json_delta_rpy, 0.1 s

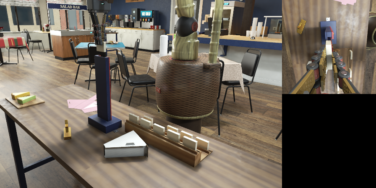R 575 171 422, -1 -1 -100, -90 -43 1, 11. Base. Camera 760 1164 511, -34 -88 -32, -94 35 1

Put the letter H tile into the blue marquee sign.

{"arm": {"position": {"x": -0.4, "y": 0.7, "z": -1.4}, "grip": 0.00}}
